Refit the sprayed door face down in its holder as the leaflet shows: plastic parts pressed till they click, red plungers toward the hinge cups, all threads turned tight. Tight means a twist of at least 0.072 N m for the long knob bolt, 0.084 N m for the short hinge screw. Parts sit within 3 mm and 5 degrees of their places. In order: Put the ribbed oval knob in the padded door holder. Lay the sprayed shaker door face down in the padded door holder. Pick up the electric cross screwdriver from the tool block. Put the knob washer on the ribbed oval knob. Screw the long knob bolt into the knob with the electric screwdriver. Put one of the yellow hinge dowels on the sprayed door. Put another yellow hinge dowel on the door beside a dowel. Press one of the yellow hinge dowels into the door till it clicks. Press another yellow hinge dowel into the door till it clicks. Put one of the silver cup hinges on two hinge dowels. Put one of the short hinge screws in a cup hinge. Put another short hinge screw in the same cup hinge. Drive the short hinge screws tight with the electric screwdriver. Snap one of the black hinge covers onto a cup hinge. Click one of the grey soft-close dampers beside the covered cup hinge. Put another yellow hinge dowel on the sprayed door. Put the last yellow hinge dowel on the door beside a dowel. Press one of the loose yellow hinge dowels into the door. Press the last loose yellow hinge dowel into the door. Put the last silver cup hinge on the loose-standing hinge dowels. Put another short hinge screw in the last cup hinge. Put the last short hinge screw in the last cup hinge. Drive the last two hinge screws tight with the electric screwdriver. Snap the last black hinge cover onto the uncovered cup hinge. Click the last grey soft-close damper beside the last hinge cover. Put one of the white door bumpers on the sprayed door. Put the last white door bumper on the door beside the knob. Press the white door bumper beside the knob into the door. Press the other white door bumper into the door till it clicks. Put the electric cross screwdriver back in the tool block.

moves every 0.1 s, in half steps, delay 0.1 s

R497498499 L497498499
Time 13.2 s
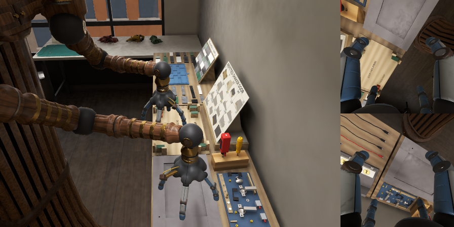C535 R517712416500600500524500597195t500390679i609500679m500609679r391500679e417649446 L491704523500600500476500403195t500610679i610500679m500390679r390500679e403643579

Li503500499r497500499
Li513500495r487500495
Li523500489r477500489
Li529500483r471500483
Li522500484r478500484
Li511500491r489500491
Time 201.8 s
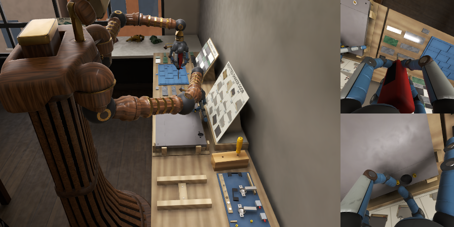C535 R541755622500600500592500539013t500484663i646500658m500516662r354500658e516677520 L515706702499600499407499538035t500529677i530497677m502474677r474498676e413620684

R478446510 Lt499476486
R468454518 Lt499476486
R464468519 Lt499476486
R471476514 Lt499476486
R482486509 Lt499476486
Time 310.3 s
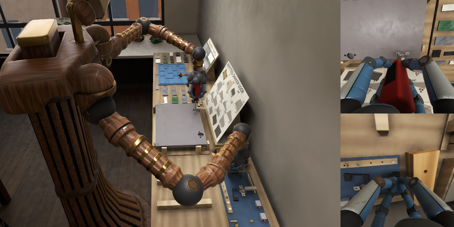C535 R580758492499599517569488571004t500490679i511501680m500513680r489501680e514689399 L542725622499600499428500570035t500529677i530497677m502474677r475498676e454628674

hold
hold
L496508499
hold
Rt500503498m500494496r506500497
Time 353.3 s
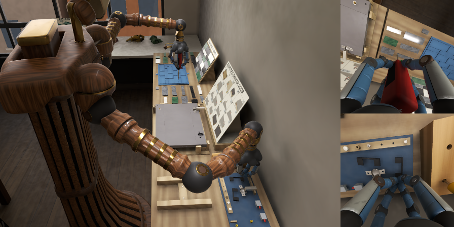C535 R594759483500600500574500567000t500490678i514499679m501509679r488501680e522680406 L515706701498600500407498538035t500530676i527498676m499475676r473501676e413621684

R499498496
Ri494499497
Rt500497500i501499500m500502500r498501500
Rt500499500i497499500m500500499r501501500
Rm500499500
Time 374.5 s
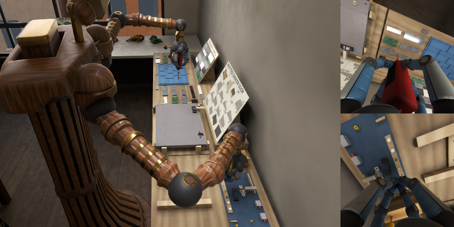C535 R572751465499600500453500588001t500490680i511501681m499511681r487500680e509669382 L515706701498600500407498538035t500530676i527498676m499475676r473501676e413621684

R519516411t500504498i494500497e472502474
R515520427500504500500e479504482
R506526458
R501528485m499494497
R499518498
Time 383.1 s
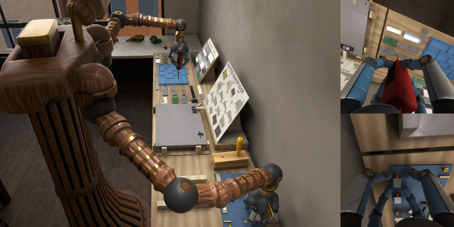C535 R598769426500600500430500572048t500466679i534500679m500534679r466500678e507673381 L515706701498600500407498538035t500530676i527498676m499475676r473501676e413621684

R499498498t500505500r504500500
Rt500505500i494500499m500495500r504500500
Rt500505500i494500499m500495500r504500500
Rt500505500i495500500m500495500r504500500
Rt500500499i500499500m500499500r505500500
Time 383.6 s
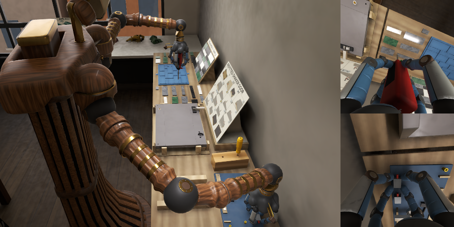C535 R599769426500600500430500572035t500474679i527501679m500528679r472500679e507673381 L515706701498600500407498538035t500530676i527498676m499475676r473501676e413621684

Rt500503498i496499498m500496498r503500498
Rt500506497i491499496m500491496r507500497
Ri492500497m500493497r505501497
Rt500504498i494500497m500495497r504501498
hold
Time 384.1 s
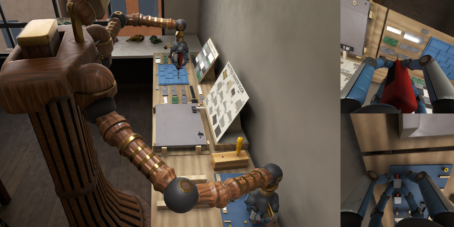C535 R599769426500600500430500572033t500474679i526501679m500527679r473499679e507673381 L515706701498600500407498538035t500530676i527498676m499475676r473501676e413621684

Ri494499497
Rm500494498
hold
R497496499r505500498
R497478499t500504499e509484501
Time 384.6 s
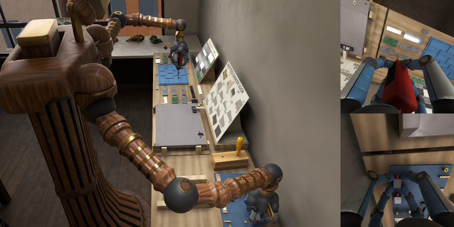C535 R598769426500600500430500572033t500474679i526501679m500527679r473500678e507673381 L515706701498600500407498538035t500530676i527498676m499475676r473501676e413621684

R497460499i494498497
R494452506500502500500t500505498i493498497m500494497r506501497
R487456517500506500500
R474466541500510500500
R463478564501512502500m499493497e509494507
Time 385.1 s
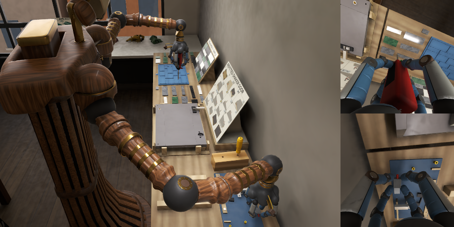C535 R597758429501600500433500574032t500474679i526501679m500526678r473499678e507668379 L515706701498600500407498538035t500530676i527498676m499475676r473501676e413621684

R456484579501516502500i492498497e513498512
R449482586501518502500e514502514
R446482589501518502500e514506516
R448482588500520500500e518506521
R448482586500520500500e522508526
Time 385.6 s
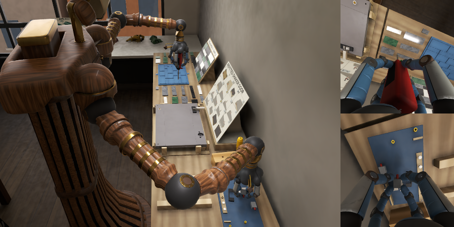C535 R584754452500600500445500584032t500474679i526501679m500526678r473499678e508667380 L515706701498600500407498538035t500530676i527498676m499475676r473501676e413621684

R448482588503518501500e525508529
R448484588503518501500e526510533
R450482587501518502500e532512542
R453484591501520502500e533514546
R456486592501520502500e537512553
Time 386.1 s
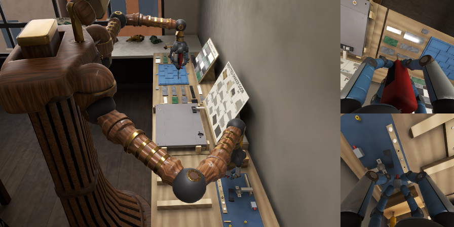C535 R570749477500600500462501592032t500474679i526501679m500526678r473499678e514669387 L515706701498600500407498538035t500530676i527498676m499475676r473501676e413621684

R461488594501520502500e540512560
R464490595503520501500i492497496m498494498e540512566
R469494598502520499500
R473496598500520500500
R475496598500520500500
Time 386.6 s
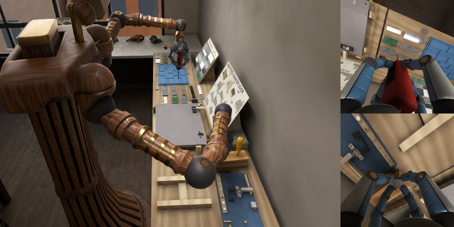C535 R561747504500600500481500598032t500474679i525501679m500526679r473499678e524672403 L515706701498600500407498538035t500530676i527498676m499475676r473501676e413621684

R476494600502520499500e534512585 Lt499477486i467500479m500531480r533502479
R476494600502522499500e531510589
R475496598502522499500e528510592
R475496598502520499500e524508591
R475494598502520499500e519508597
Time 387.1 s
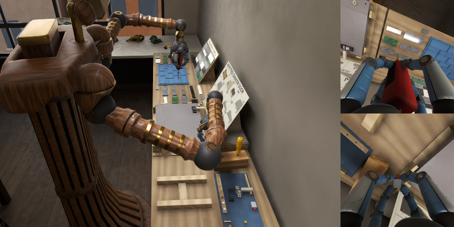C535 R554746532500600500501500600032t500474679i525501679m499526679r473499678e533675427 L515706701498600500407498538035t500530676i527498676m499475676r473501676e413621684

R476494600502520499500e515506598
R476496600502522499500e512504600
R477494599502522499500
R482492600502520499500
R488492599502520499500
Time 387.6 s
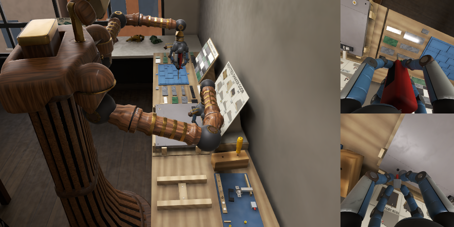C535 R548744560499600499522501598032t500474679i525501679m499526679r473499678e537676453 L515706701498600500407498538035t500530676i527498676m499475676r473501676e413621684

R493492600502522499500e495490606
R499490600502522499500e491482607
R503488601503520497500e485482609
R506488602503520497500e479482609
R510486600501522497500e471478612
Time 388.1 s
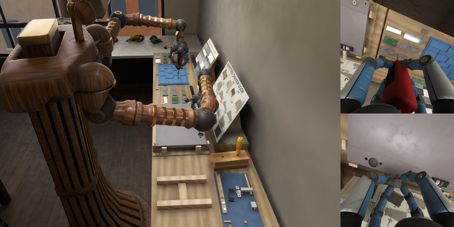C535 R548743589499600499541501591032t500474679i525501679m499526679r473499678e535673482 L515706701498600500407498538035t500530676i527498676m499475676r473501676e413621684

R512484600501522497500e463476617
R509486599503520497500e456474617
R509488592503520497500e450472611
R509488586503518497500e441470610
R509490573503516497500
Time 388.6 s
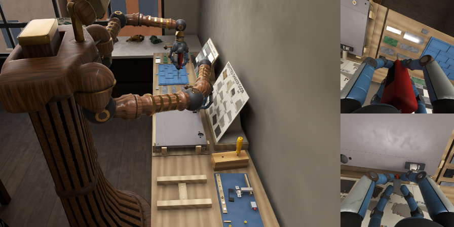C535 R551740616498600499559502581032t500474679i525501679m499526679r473499678e524666513 L515706701498600500407498538035t500530676i527498676m499475676r473501676e413621684

R506494559503512497500
R506502547503510497500
R503512527i492496496r506502497 Lt499477487i467502479m502531480r533500479
R500520506
R501516496501500497500
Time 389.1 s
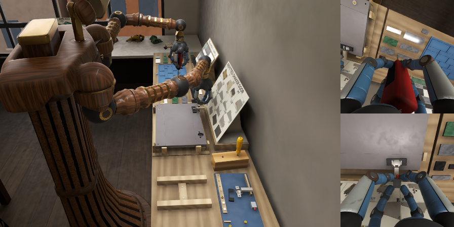C535 R552742630499600500566501575032t500474679i525500679m499526679r472499678e509661534 L514706701498600500407498538035t500530676i527498676m499475676r473501676e413620684

R502504493
hold
hold
hold
hold
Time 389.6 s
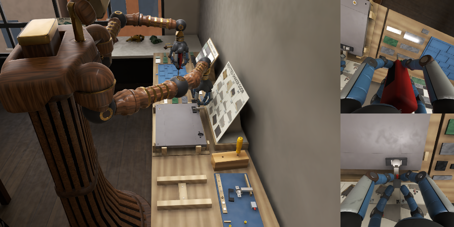C535 R552744630500600500566500575032t500474679i525500679m500526679r472499678e508662535 L515706701498600500407498538035t500530676i527498676m499475676r473501676e413620684

hold
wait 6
R494496489
R494494489
R495496491
hold
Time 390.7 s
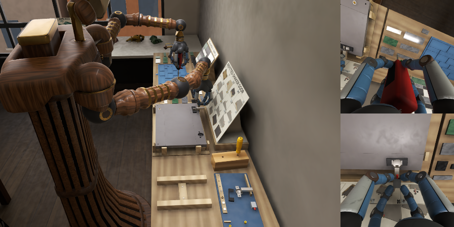C535 R552743630500600500566500575032t500474679i525500679m500526679r472499678e509662534 L515706701498600500407498538035t500530676i527498676m499475676r473501676e413620684

hold
hold
R494512494500498500500t500509496i487496494m499489495r511501496
R490526495499494498500t500514493i481496490m499482491r518501492
R490528495t500515492i479496489m499481490r519501491
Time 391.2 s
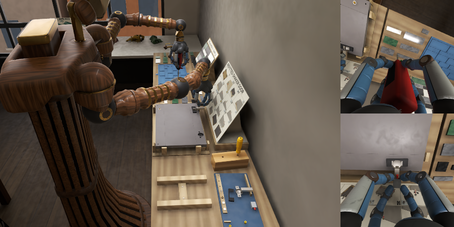C535 R552746630500600500565500576031t500475679i525500678m500526679r473499678e509663534 L515706701498600500407498538035t500530676i527498676m499475676r473501676e413620684

R494518494502496499500
R495514493502498499500
R497512492m498483491
R496514495i481494489m495485492r515506492
R496514495t500512494i481492489m494487493r512509493
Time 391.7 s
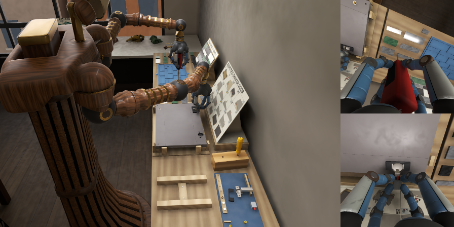C535 R551751629500600500563500578025t500477677i523503678m503522677r478494676e507666534 L515706701498600500407498538035t500530676i527498676m499475676r473501676e413620684

R496518495
R499524496i482491490m493487494r513510494
R499522496i483497491m498485492r515505493
hold
hold
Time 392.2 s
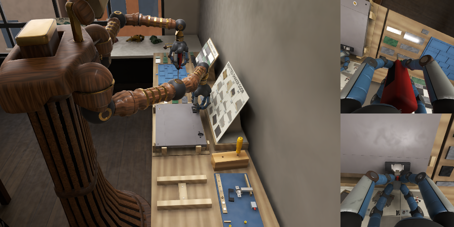C535 R551752629500600500563500578025t500477677i522503676m502521676r477494676e505666536 L514706701498600500407498538035t500530676i527498676m499475676r473501676e414621684

hold
hold
hold
R498512494
R498504494
R498496494
